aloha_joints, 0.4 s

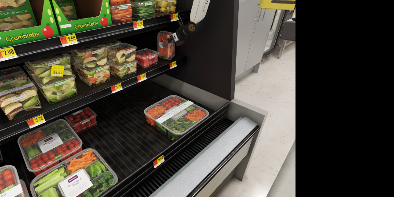R joints 22 81 79 -31 -37 13, 694 -170 360, 82 1 -57, 0 -100 -1, 68. Camera -11 575 656, 66 -53 -53, -65 -76 -4
[0.379, 1.415, 1.378, -0.536, -0.648, 0.222, 1.00]

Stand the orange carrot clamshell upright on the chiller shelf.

[0.397, 1.386, 1.470, -0.517, -0.707, 0.174, 1.00]
